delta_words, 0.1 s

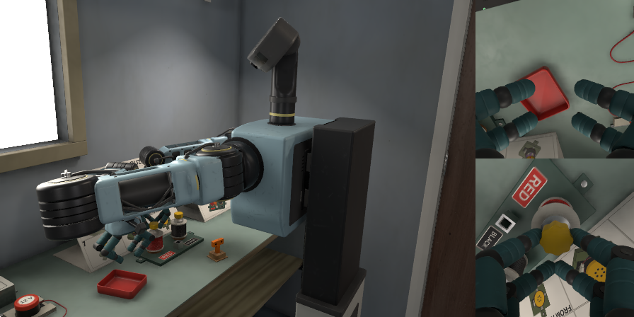R -261 518 1163, 1 100 0, -98 1 -19, 23, tips 19 -18 131, 19 21 131, -19 6 126, -19 -6 126. L -270 490 870, 0 100 0, -71 0 -70, 32, tips 19 24 109, 19 -24 109, -19 -24 110, -19 24 109. Base. Camera 622, 1 24 97, 100 -3 0

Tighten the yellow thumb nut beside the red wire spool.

R right 4 up 1 cw 12 close 15t500516493i500474489m500490495r500510495 L right 0 tipaway 0 close 1t500500500i500500500m500500500r500500500 B500500500
